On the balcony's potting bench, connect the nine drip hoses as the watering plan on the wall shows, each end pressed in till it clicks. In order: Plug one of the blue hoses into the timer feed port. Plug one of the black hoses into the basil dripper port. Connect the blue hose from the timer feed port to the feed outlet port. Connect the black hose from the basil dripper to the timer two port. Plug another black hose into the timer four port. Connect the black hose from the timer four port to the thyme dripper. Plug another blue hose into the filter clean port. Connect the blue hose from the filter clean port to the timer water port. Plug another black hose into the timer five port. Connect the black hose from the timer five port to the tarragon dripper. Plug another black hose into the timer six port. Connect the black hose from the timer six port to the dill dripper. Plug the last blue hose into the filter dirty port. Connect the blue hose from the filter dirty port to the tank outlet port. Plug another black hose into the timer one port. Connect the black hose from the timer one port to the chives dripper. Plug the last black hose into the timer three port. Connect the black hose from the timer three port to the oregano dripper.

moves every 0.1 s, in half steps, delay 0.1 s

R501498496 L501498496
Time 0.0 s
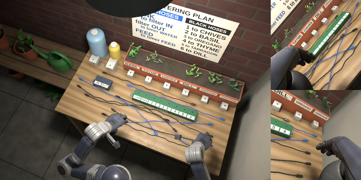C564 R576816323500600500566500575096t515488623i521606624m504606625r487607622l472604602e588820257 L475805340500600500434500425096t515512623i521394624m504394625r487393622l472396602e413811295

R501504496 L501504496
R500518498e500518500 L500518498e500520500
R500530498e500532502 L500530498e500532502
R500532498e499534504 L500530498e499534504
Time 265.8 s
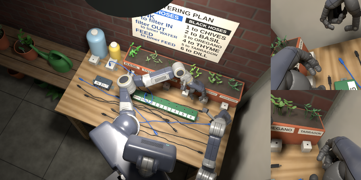C564 R610831365492598521578493563018t516523606i517569607m506544574r490540566l479539559e588840283 L586833395508594467401511507028t515475624i524432625m507431625r490460566l479461560e483807404

R490504527495474495500t501504500 L483500505481468493500
R490502527497474495500t500502500i500499500 L483500505481468495500
R490504525497474495500t500502499i500498499m500500498r500500499 L481502505481470495500
R492504527495474493500t500502500i500499500m500500499r501500500 L481502505481470493500e458522481
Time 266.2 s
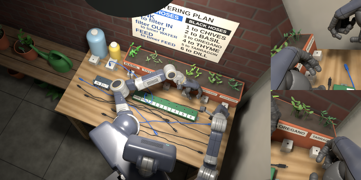C564 R608833371492599515563494577013t517527606i517565607m506543575r490540566l479539559e590837285 L582833396522588457403515481028t515475624i524432625m507431625r490460566l479461560e473814401

R490504527495474493500t500501500i500498500r500500499 L481500505481470493500
R490504527495474495500t500503499i500497499m500500498r500500498l500500498 L481500505481470493500
R490512527495474495500t500501500i500501500m500500501r499500500l500500501 L481500505481470493500
R490516527495474495500r500500501 L481500505481470493500
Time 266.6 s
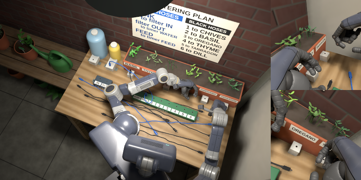C564 R606834377494599509546495589009t517529605i518563607m506543572r490540565l479539558e591833288 L579833398537579451411515457028t515475624i524432625m507431625r490460566l479461560e464819395

R490526525495474495500t500499501l500500501 L483502504481470495500
R490538525495474493500 L483502504481468495500
R492552525497476495500 L481506503481468493500e470522469
R492564523497478495500 L481512503481470493500
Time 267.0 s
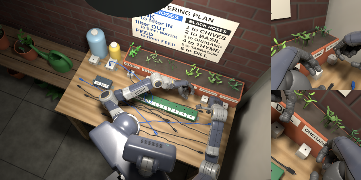C564 R604843384497600503525498597010t517529606i518565607m506543574r490540566l478539559e591831291 L575834399555568451427511432028t515475624i524432625m507431625r490460566l479461560e455826387

R491570517497482495500 L481520503481470493500
R492570511498488498500 L481528503481470495500
R497568506500492498500 L481536503481470495500
R500564502500496498500 L484542502481470495500
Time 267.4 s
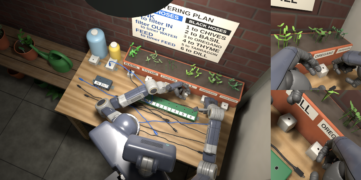C564 R602857388499600500515500599010t517529606i518565607m506543574r490540566l478539559e589834290 L572838401568559455443503418028t515475624i524432625m507431625r490460566l479461560e451833379

R500554500500498500500 L486536500485474494500
R498540498 L490528500490482497500
R498520498 L494516499494490499500
hold
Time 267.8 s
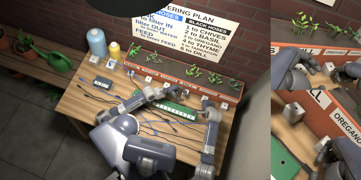C564 R602868388499600500513500599010t517529606i518565607m506543574r490540566l478539559e587837289 L569845402577551462458496409028t515475624i524432625m507431625r490460566l479461560e451842366

hold
hold
R501510496500500498500
R503522494
R501524496
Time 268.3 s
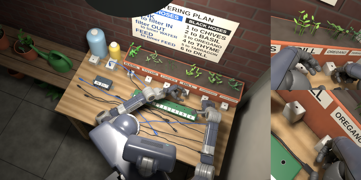C564 R603869388500600500513500599010t517529606i518565607m506543574r490540566l478539559e586837288 L569846402577551462459496409028t515475624i524432625m507431625r490460566l479461560e451843365

R501522496
R499520496
R499518496500502500500
Re504498499
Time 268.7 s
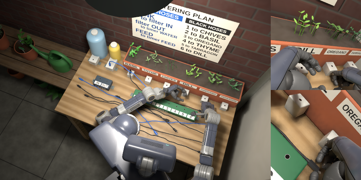C564 R603875388500600500513500599010t517529606i518565607m506543574r490540566l478539559e585839287 L569846402577551462458496409028t515475624i524432625m507431625r490460566l479461560e451843365

hold
R500500498i500500501
hold
Rt500504500i500497501
Rt500505500i500496500
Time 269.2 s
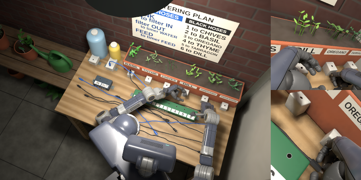C564 R603876388500600500514500599010t517529606i518565607m506543574r490540566l478539559e586839287 L569846402577551462458496409028t515475624i524432625m507431625r490460566l479461560e451843365

Ri500495500
Ri500495500
hold
Rt500499500i500500501
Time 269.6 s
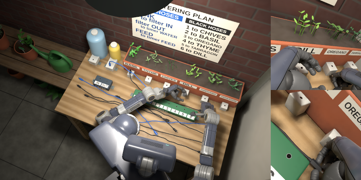C564 R603876388500600500514500599003t517534606i518560607m506543574r490540566l478539559e586839287 L569846402577551462458496409028t515475624i524432625m507431625r490460566l479461560e451843365

Rt500500499i500499499m500500499r500500499
Rt501502498i501498498m500500497r500500497l501500497
hold
Rt501503499i501496499m500500497r500500497
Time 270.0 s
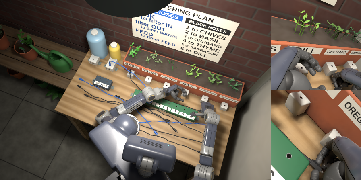C564 R603876388500600500514500599003t517533606i518559607m506543573r490540565l479539559e586839287 L569846402577551462458496409028t515475624i524432625m507431625r490460566l479461560e451843365

Rt500502500i500497500m500500497r500500497l500500498
Rm500500497l500500498
Ri500497499m500500497r500500497l500500498
R500496498t500504499i500496499m500500497l500501498
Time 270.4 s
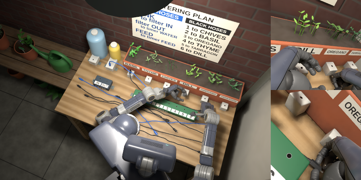C564 R603876388500600500514500599002t518534606i519558607m506543569r490540561l479540555e586839287 L569846402577551462458496409028t515475624i524432625m507431625r490460566l479461560e451843365

R498482498501500504500t501506497i501494498m500500497r500501498l500501498 L505500495e501496508
R494466501502502510500m500500497r500501498l500501498 L511502492
R489460504505504521500t501507497i501493497r500501498l500501498 L514502490
R483466505507504531500m500501498 L514502490
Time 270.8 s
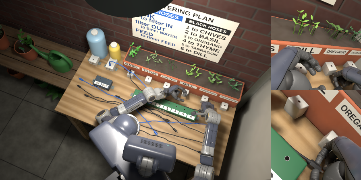C564 R602871388494600501515500599001t518535605i519557607m506544565r490541558l478541553e587837288 L571846401577551462458496409028t515475624i524432625m507431625r490460566l479461560e452843366

R481472505509504536500r499501499l500501499 L511504492
R481474505509504536500r499501499 L511504492
R483482504507506533500 L514502490
R483490504507506531500 L514502490
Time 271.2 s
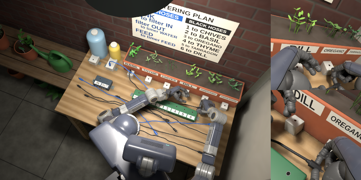C564 R597866390472596507518499598001t517535606i518557608m506544563r490541557l478542551e587837289 L574847400577551462458496409028t515475624i524432625m507431625r490460566l479461560e453844366

R483494504508504529500m500501499r500502499 L511504492
R483494504508504529500 L511504492
R483494505508504529500 L511502492
R483496505506504529500 L511502492
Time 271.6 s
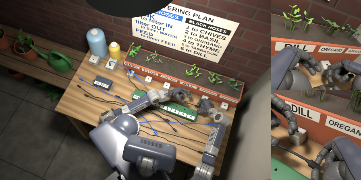C564 R593864392450586513522498598002t517535606i518557608m506545563r490543556l478542551e585837289 L577848399577551462458496409028t515475624i524432625m507431625r490460566l479461560e456845366

R483494504506504529500 L514504490
R483494504508506529500 L513504492
R484496502506504525500 L511502492
R488498500505504521500 L509502491502500500500
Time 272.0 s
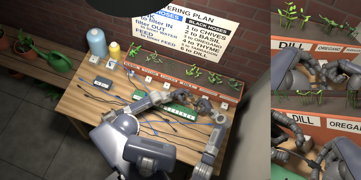C564 R589862394433572518526499597002t517535606i518557608m506545563r490543556l478542551e584838289 L580849397577551462458496409028t515475624i524432625m507431625r490460566l479461560e459847366

R492498499502502512500 L507500493
hold
hold
R500498498
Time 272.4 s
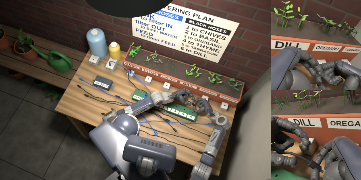C564 R587862394426564520527500596002t517535606i518557608m506545563r490543556l478542551e583839290 L581850397577552463458496409028t515475624i524432625m507431625r490460566l479461560e460847366

hold
L499500496t500496500i500503500m500504500
L503506494502500502500t500497500i500501500m499502500
L505512493505500505500t500493499i500503500m499504499r500500498l500500498
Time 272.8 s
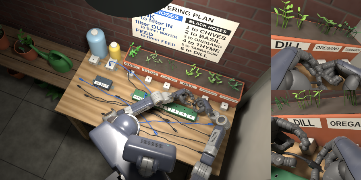C564 R587862394426564520527500596002t517535606i518557608m506545563r490543556l478542551e583839290 L581850397577552463458496409027t515474624i524432625m507432625r490460566l479461560e460847365

L507516493505498507500t500499500i500499500m500501500r500500501l501500500
L507516493505498507500t500496499i500502500m500503499r500500499l500500499
L507516491505498507500t500502500m500500501r500500501l500500501
L507514491505498505500t500498500m500501500
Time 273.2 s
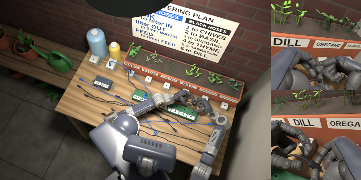C564 R587862394426565520527500596002t517535606i518557608m506545563r490543556l478542551e583839290 L582853396575556465459498409020t515469624i524434625m506435625r490460565l479461559e462849365

L505508495504500503500t500503501i500499500m500499500
Lt500502501i500500501r500500501
hold
Li500501500r500500501
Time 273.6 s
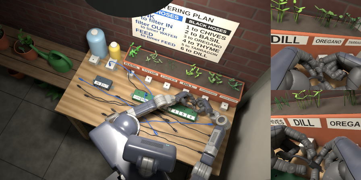C564 R587862394426564520527500596002t517535606i518557608m506545563r490543556l478542551e583839290 L583856395573559467460499409021t515471624i524435626m506435625r490460565l478461560e464850364

Lr500500501
hold
L501498496r500500501
L501498494
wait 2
Lr499500501
